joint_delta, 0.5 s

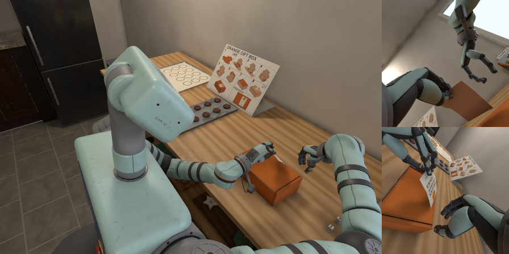R joints 79 40 -56 72 111 -72 -1, 603 -60 144, 1 2 -100, 45 90 2, 25, tips 13 21 104, 17 58 105, 4 58 105. L joints 33 14 -46 113 -35 -78 87, 529 30 172, 89 3 -45, -45 -1 -89, 0, tips 13 -35 103, 19 -42 105, 4 -45 105. Torso joints 260. Base. Camera -31 -353 757, 41 68 -61, 86 -51 0

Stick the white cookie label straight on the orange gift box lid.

R500500500500500500500499t500500500i500500500m500499500 L477411527454440449576500t502485494i496513494m500507497 B500500500
